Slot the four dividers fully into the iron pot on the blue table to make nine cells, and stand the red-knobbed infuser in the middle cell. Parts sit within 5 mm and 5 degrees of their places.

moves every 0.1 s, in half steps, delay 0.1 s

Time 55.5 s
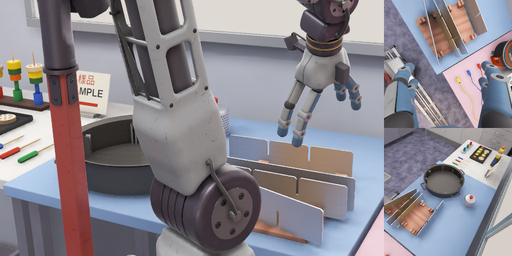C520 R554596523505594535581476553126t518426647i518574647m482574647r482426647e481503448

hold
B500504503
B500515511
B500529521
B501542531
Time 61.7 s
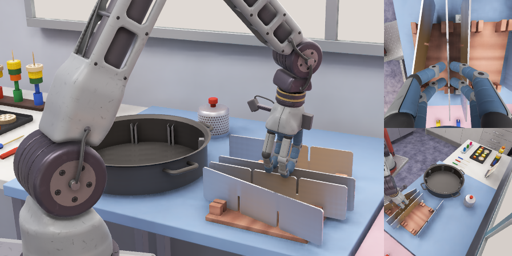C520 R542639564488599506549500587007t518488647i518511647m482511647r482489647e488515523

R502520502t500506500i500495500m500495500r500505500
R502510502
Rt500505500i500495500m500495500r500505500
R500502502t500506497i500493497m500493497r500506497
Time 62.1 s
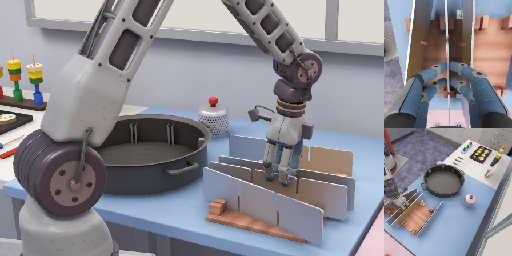C520 R542644564488599506549501587001t518492647i518509647m482509647r482492647e491517524

Rt500515492i500479489m500479489r500520489
Rt500523486i500468479m500468479r500531480
Rt500525484i500465476m500466476r500533477
Rm500466477r500532478
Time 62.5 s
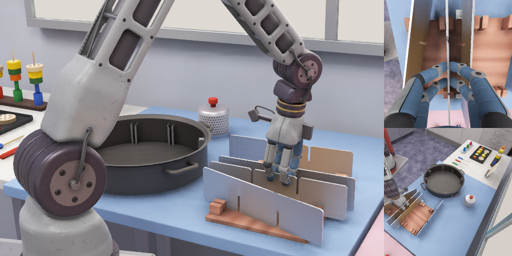C520 R542644564488599506549501587000t518494646i518507646m482507646r482494646e491517525

R500496500i500466477
R500480498
R500458500
R494432506500504500500
R483416515500508502500
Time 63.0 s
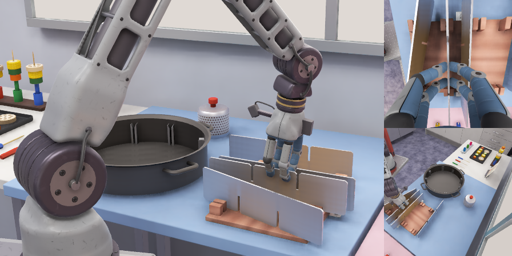C520 R542640564488599506549500587000t518495646i518507646m482507646r482494645e489516523

R462420531500518502500
R446436548500528500500
R434452559502532500500
R429464564502536500500
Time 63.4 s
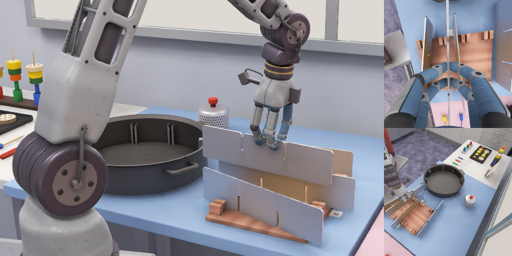C520 R535624571489599508560501580000t518495646i518507646m482507646r482494645e477510520

R427476564500538500500
R427482566502536500500
R427486566502536500500
R425490566502538500500
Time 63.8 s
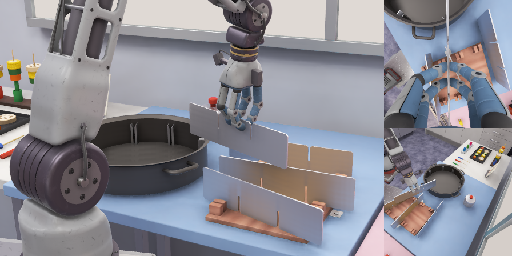C520 R519618585492599511579499561000t518495646i518507646m482507646r482494645e467506521

R427492566502538500500
R427492566502538502500
R427496566502538502500
R429498564500536500500
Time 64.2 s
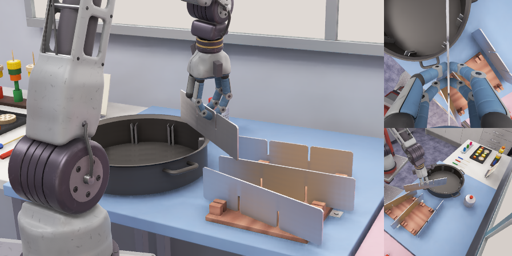C520 R503616600496599513593499537000t518495646i518507646m482507646r482494645e461506524

R431498562500536500500
R432500559502534500500
R434504559502534500500
R438506557500532500500i500465476r500531479
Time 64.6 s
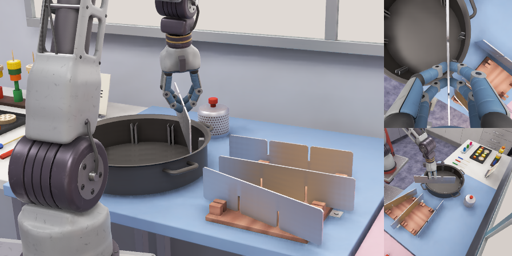C520 R488616613501599513599498511000t518495646i518507646m482507646r482494645e456507529

R442512553500530500500
R445518546500528500500
R462524533502520500500
R481528518502510500500
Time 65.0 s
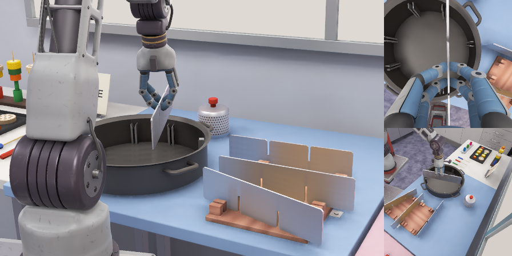C520 R476619625504599512599497488000t518495646i518507646m482507646r482494645e452510538

R494520506
R498510502
hold
hold
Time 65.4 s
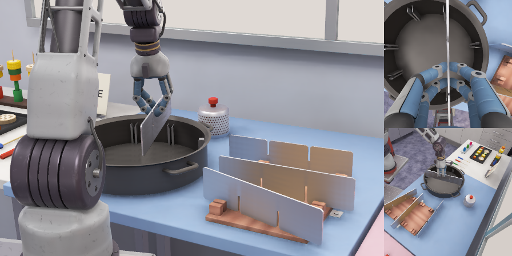C520 R473624627505599513599497483000t518495646i518507646m482507646r482494645e452511541

R500508496
R500520494
R500530496
R500534498
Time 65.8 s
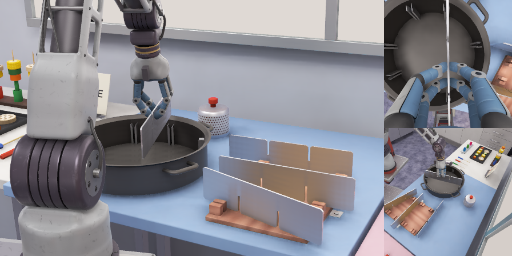C520 R473626627505599513599497483000t518495646i518507646m482507646r482494645e452511541

R500540500
R500544500
R500548500
R500550500
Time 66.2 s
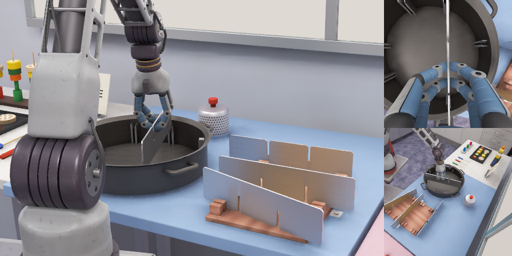C520 R473634627505599513599497483000t518495646i518507646m482507646r482494645e453514546

R500544500
R500534498
R500524500
R500518500
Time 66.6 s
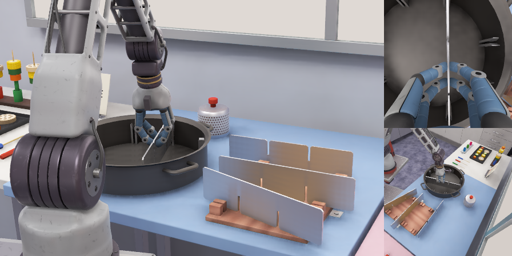C520 R473644626505599513599497483000t518495646i518507646m482507646r482494645e454517551

Rt500523485r500531480
R500502500
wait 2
Rt500518490i500472483m500474484r500524486
Rt500506497i500490495m500490496r500509496
Rt500499500i500500501m500500501r500500501
Ri500501500m500501500r500499500
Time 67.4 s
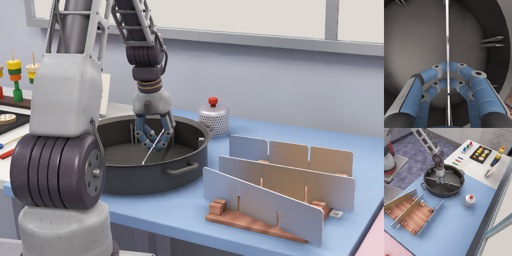C520 R473646627505599513599497483000t518493646i518508646m482508646r482493646e454518552

hold
Rt500500499i500500499m500500499r500500499
Rt500498499i500502499m500502499r500498499
Rt500497499i500503499m500503499r500497499
Rt500497500
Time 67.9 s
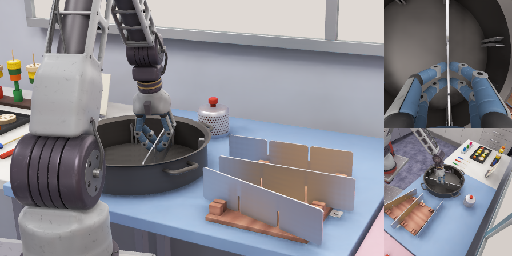C520 R473646626505599513599497483002t518492646i518510646m482509646r482491646e454518552

Ri500501500m500501500r500499500
R500496500t500496501i500503501m500503501r500497501
R500480500t500496501i500503501m500504501r500496501
R502462500500500502500r500496501
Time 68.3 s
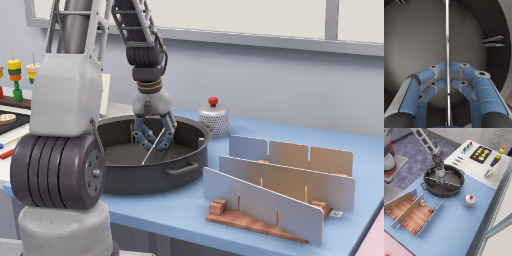C520 R473646626505599513599497483008t518488646i518512646m482512646r482489645e454518552

R510452497504506504500
R518454497509512507500t500499500i500501500
R528466496515518509500
R536482495519522511500
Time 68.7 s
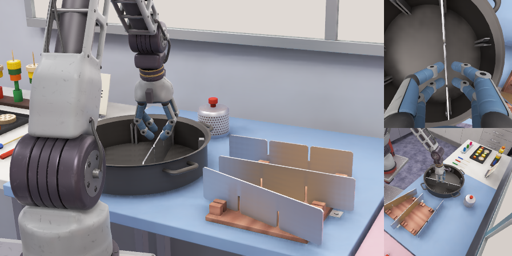C520 R475637626503599516598501479014t518485646i518515647m482515646r482485646e455514546

R542492493523524508500
R546496492525528506500
R546498492525530506500
R546500492522530504500
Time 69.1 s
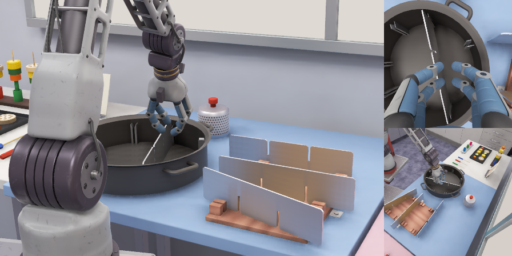C520 R483634625501595532592512463014t518485646i518515646m482515646r482485646e458511540

R548500492522530498500
R550500492522532496500
R550500492520532494500
R552500494517532491500
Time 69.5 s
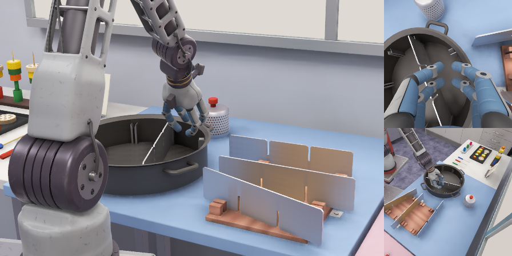C520 R494634624509588546581520445014t518485646i518515647m482515646r482485646e460510536

R552502492513534487500
R552502492513534485500
R552500494511534483500
R552500496507534483500
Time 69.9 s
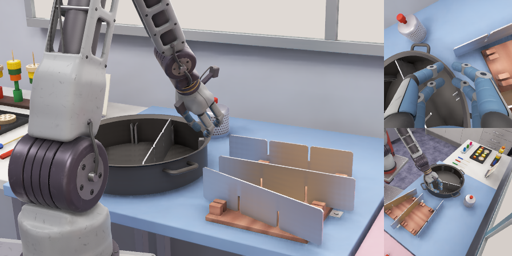C520 R506634623529581551567521429014t518485646i518515647m482515646r482485646e461510536

R552502496505534482500
R552500496503534482500
R552500496499536482500
R550500496497536482500
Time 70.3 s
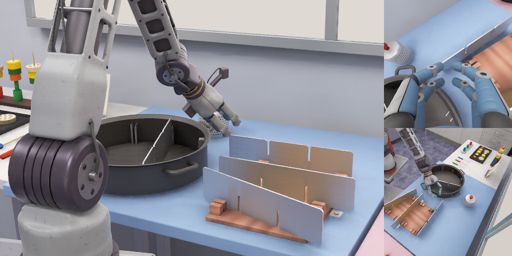C520 R518634622551574544550516415014t518485646i518515647m482515646r482485646e462513541

R548500498497536484500
R548500498495536486500
R548500498493536487500
R546500498493536489500
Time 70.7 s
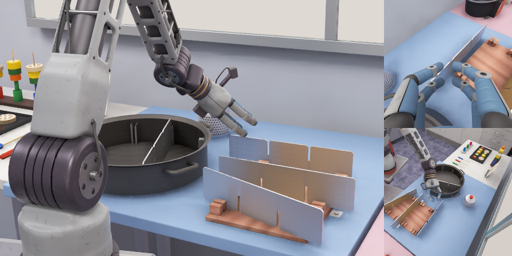C520 R529634621569568525526509404014t518485646i518515647m482515646r482485646e463518549

R544500499493538490500
R544500499493538492500
R544500499496538496500
R544498499496538498500
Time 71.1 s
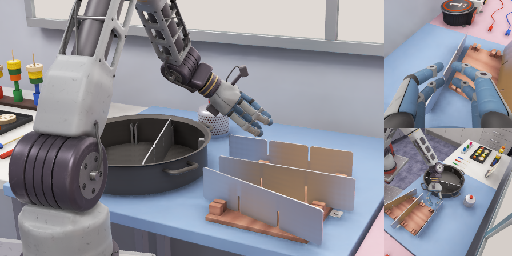C520 R540633619577563501499503400014t518485646i518515647m482515646r482485646e467525558

R544500499496538500500
R542502499498536502500
R538506499500532504500
R532510499500530504500
